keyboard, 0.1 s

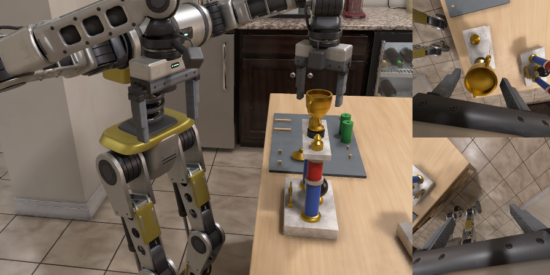R -73 302 676, 0 100 0, -65 0 -76, 110. L 246 354 912, 0 100 -1, 82 0 -57, 80. Camera 668, -1 44 90, 100 3 0

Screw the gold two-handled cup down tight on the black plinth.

L> x27
